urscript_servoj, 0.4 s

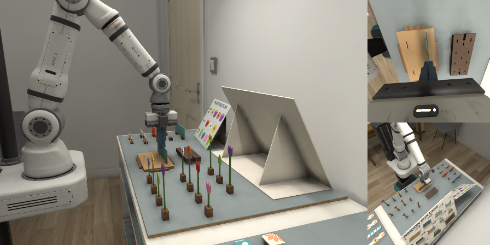R joints 5 12 129 -1 38 -90, 440 -35 72, 0 -1 -100, 100 -8 0, 1. Torso joints 451. Camera 161 -956 359, 36 91 -21, 93 -37 -1
servoj([0.0891, 0.2180, 2.2570, -0.0109, 0.6681, -1.5684])
rq_move(253)
set_torso([0.451])

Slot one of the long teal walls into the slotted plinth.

servoj([0.0889, 0.2295, 2.2612, -0.0112, 0.6524, -1.5680])
rq_move(255)
